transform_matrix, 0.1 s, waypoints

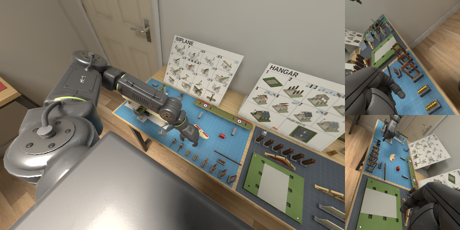R 300 -448 1043, 0 0 -100, 50 86 0, 28, tips 12 12 105, 13 67 105, 5 37 62, -9 34 55, -18 33 50. L 327 89 892, 0 2 -100, -8 100 2, 24, tips 13 -14 104, 13 -65 105, 5 -37 63, -8 -34 56, -18 -33 50. Base. Head 32 56. Camera 112 37 1430, 47 30 -83, 54 -84 0
right matrix: -0.864 0.504 -0.001 0.300 0.504 0.864 -0.005 -0.448 -0.002 -0.004 -1.000 1.043; gripper: 0.028; thumb: 0.012 0.012 0.105; index: 0.013 0.067 0.105; middle: 0.005 0.037 0.062; ring: -0.009 0.034 0.055; little: -0.018 0.033 0.050
left matrix: -0.997 -0.081 0.000 0.327 -0.081 0.997 0.016 0.089 -0.002 0.016 -1.000 0.892; gripper: 0.024; thumb: 0.013 -0.014 0.104; index: 0.013 -0.065 0.105; middle: 0.005 -0.037 0.063; ring: -0.008 -0.034 0.056; little: -0.018 -0.033 0.050
base: 0.000 0.000 0.000
head: 0.566 0.982

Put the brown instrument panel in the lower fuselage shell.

right matrix: -0.865 0.502 -0.001 0.299 0.502 0.865 0.005 -0.448 0.003 0.004 -1.000 1.043
left matrix: -0.993 -0.118 0.010 0.342 -0.118 0.993 0.011 0.006 -0.011 0.009 -1.000 0.883; gripper: 0.025; index: 0.013 -0.065 0.106; middle: 0.006 -0.037 0.062
base: 0.000 0.000 0.001
